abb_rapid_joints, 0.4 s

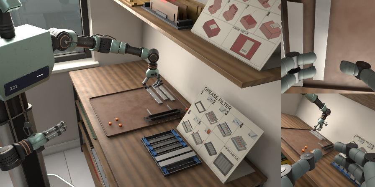R joints -12 13 122 99 -80 -13, 354 -41 255, 6 100 -1, 84 -4 54, 18, tips 0 -18 146, 12 17 147, -12 17 147. L joints 0 69 57 73 -79 29, 346 723 72, 0 0 -100, -50 -87 1, 33, tips 0 25 129, 12 -24 131, -12 -24 130. Torso joints 803. Base. Camera 1102 -578 974, -46 71 -53, 83 56 2
T_ROB_R: MoveAbsJ [-11.9,12.9,122.0,99.1,-80.1,-12.6], vmax, fine, tool0;
T_ROB_R: g_MoveTo 18.2;
T_ROB_R: Set_thumb [0.0,-18.1,145.9];
T_ROB_R: Set_index [11.5,17.2,146.6];
T_ROB_R: Set_middle [-11.5,17.2,146.8];
T_ROB_L: MoveAbsJ [-0.4,69.3,57.2,72.6,-78.9,29.0], vmax, fine, tool0;
T_ROB_L: g_MoveTo 32.5;
T_ROB_L: Set_thumb [0.0,25.3,129.1];
T_ROB_L: Set_index [11.5,-24.3,130.8];
T_ROB_L: Set_middle [-11.5,-24.4,130.4];
Set_torso [803.0];
Set_base [0.0,0.0,0.0];

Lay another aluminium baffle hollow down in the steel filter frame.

T_ROB_R: MoveAbsJ [-11.7,13.5,121.5,99.9,-79.8,-12.9], vmax, fine, tool0;
T_ROB_R: Set_thumb [0.0,-17.5,145.9];
T_ROB_R: Set_index [11.5,17.0,146.6];
T_ROB_R: Set_middle [-11.5,17.0,146.7];
T_ROB_L: MoveAbsJ [-0.6,69.5,57.9,72.5,-79.0,29.6], vmax, fine, tool0;
T_ROB_L: Set_thumb [0.0,25.2,129.2];
T_ROB_L: Set_index [11.5,-23.7,130.7];
T_ROB_L: Set_middle [-11.5,-24.5,130.3];
Set_base [-32.2,28.2,-2.2];
